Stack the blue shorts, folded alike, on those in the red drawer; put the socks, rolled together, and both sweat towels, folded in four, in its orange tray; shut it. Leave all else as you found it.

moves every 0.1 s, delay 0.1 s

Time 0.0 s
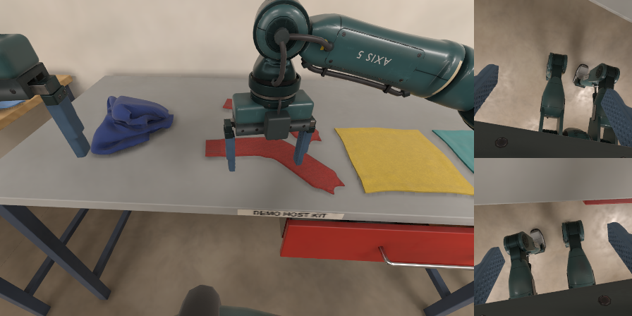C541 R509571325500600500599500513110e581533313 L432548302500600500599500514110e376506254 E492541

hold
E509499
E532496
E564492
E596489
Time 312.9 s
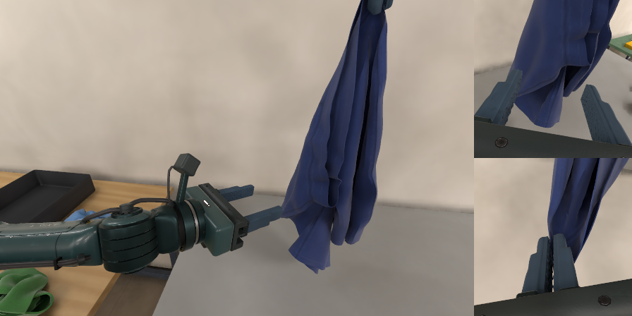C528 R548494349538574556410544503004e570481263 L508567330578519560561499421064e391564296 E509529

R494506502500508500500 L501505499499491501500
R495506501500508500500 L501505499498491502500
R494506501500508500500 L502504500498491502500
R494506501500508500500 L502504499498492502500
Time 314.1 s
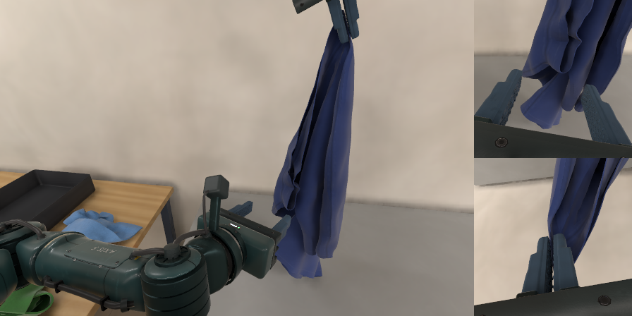C528 R540503351555574538417543535004e552485272 L509573329547529583587499451064e414575307 E509529

R494506501501508500500 L501504499499491501500e522504506
R494506501500508500500 L501506499498491501500
R494506501500508499500 L501504499498491502500
R493506502500508499500 L501504498498492502500
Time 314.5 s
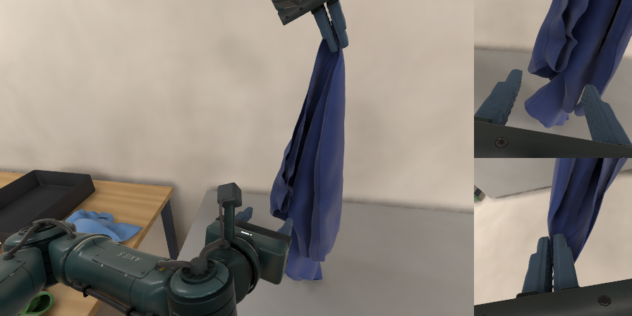C528 R537506351559574532421543544004e545489275 L510575328536532588593500462064e424577310 E509529

R494505501500507500500 L501504498498492501500
R496503500501504500500 L500503499
hold
hold
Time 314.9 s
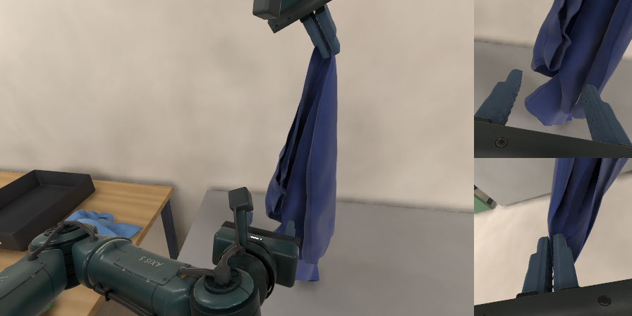C528 R536508352561574528425543549004e541491277 L510576328529534589595500469064e429578310 E509529

R500499500
hold
hold
hold
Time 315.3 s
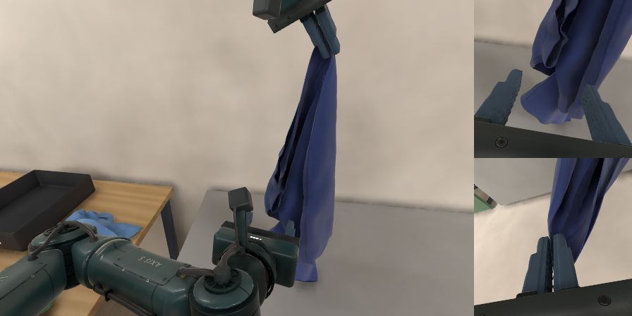C528 R536508352561574528425543549004e542491277 L510576328530534589595500469064e429578310 E509529

hold
hold
hold
hold
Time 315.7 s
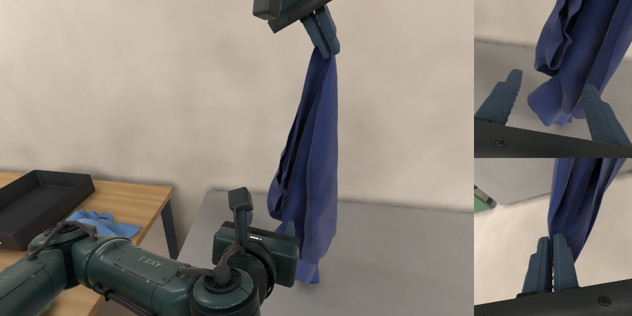C528 R536508352561574528425543549004e542491277 L510576328530534589595500469064e429578310 E509529

hold
hold
hold
hold
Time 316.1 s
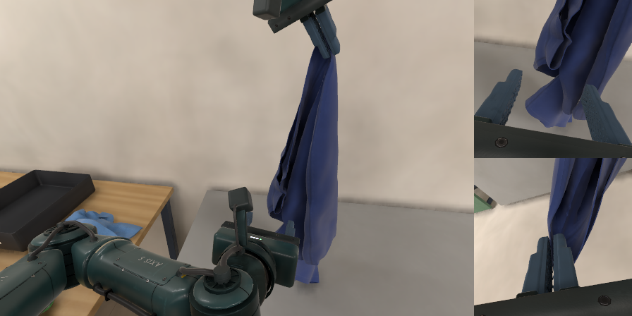C528 R536508352561574528425543549004e542491277 L510576328530534589595500469064e429578310 E509529

hold
hold
hold
hold
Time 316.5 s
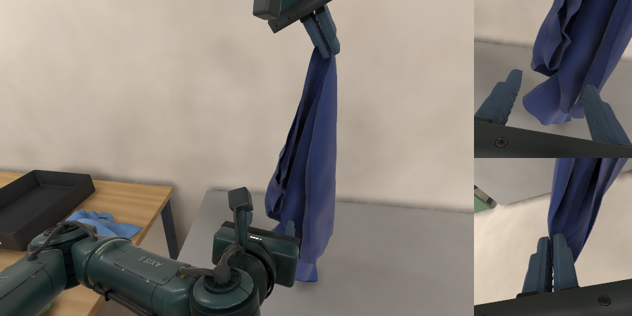C528 R536508352561574528425543549004e542491277 L510576328530534589595500469064e429578310 E509529

hold
hold
hold
hold
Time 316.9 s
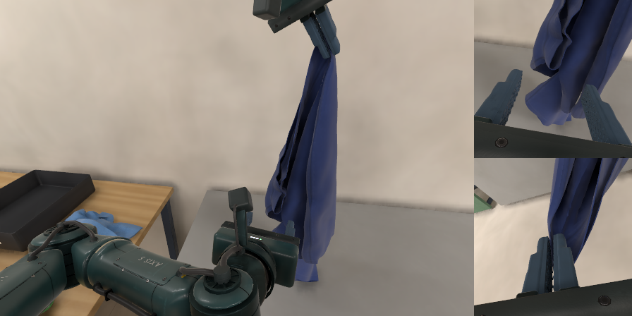C528 R536508352561574528425543549004e542491277 L510576328530534589595500469064e429578310 E509529

hold
hold
hold
hold
